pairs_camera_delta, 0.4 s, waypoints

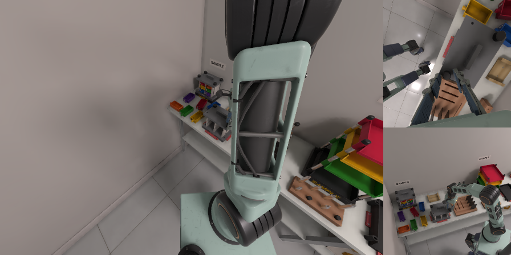R 200 -25 677, 1 63 77, 8 -77 63, 38. Base. Camera 647, 0 -63 -78

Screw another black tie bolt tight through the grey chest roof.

position x=+0 y=+0 z=+0 rotation rx=+0.2 ry=-0.2 rz=+0.0 grip=-38 | base forward=+0 left=+0 turn_left=+0.0
